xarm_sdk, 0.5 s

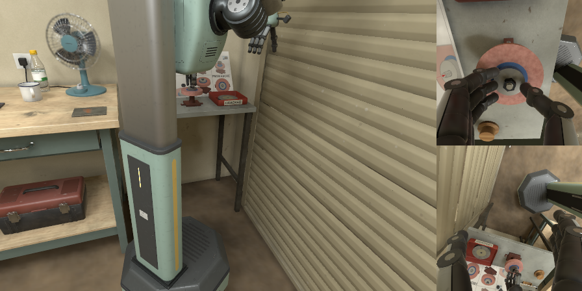R 384 -176 1216, -1 0 -100, -99 16 1, 126, tips 0 -75 145, 23 74 147, 0 74 147, -23 74 147. L 462 278 973, -1 1 -100, -67 -75 0, 33, tips 0 26 145, 23 -23 146, 0 -25 147, -23 -24 147. Base. Camera -644 -625 1326, 75 47 -46, 56 -83 6
right.set_servo_cartesian([384.0, -175.8, 1215.7, 179.2, 0.0, -99.5])
right.set_gripper_position(850)
right.move_thumb(0.0, -75.3, 145.1)
right.move_index(23.0, 73.6, 146.7)
right.move_middle(0.0, 73.6, 146.7)
right.move_ring(-23.0, 73.7, 146.7)
left.set_servo_cartesian([461.5, 278.2, 973.3, -179.9, 1.0, -41.7])
left.set_gripper_position(223)
left.move_thumb(0.0, 25.7, 144.7)
left.move_index(23.0, -23.5, 146.5)
left.move_middle(0.0, -25.1, 147.0)
left.move_ring(-23.0, -23.6, 146.5)
base.move(0.0, 0.0, 0.0)

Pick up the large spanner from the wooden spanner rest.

right.set_servo_cartesian([383.7, -175.7, 1215.9, 179.2, 0.0, -99.5])
right.move_ring(-23.0, 73.6, 146.8)
left.set_servo_cartesian([461.1, 277.5, 1002.4, -179.8, 0.4, -41.7])
left.set_gripper_position(218)
left.move_thumb(0.0, 25.7, 145.4)
left.move_index(23.0, -23.7, 146.4)
left.move_middle(0.0, -24.1, 146.0)
left.move_ring(-23.0, -23.7, 146.5)
base.move(0.2, 0.0, 0.0)
